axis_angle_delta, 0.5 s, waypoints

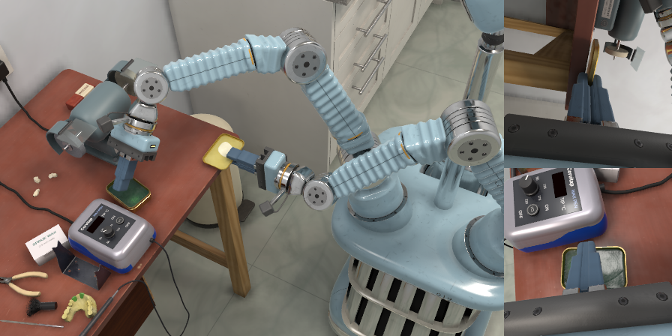R 482 -586 53, 69 -4 -72, -6 -100 0, 0. L 275 -435 6, 1 -100 0, 0 0 100, 4. Camera 944 99 1028, -50 -37 -78, -50 86 -8

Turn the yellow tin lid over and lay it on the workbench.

right position: -0.2 2.2 -0.5; rotation: 0.01 1.00 -0.05 7.0
left position: 0.4 0.3 4.5; rotation: -0.01 -1.00 -0.01 22.0; gripper: 0.0
